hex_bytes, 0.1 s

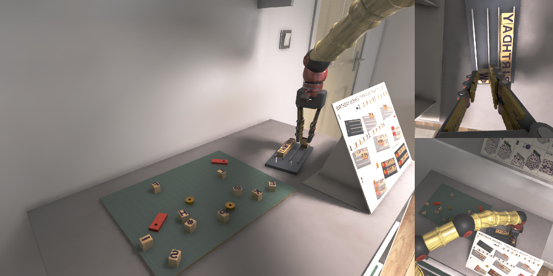R 366 377 863, 0 100 0, -82 0 57, 23. Base. Camera 445, 0 40 91, 100 1 0

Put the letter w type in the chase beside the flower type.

7FF802833800800800D9C800800800
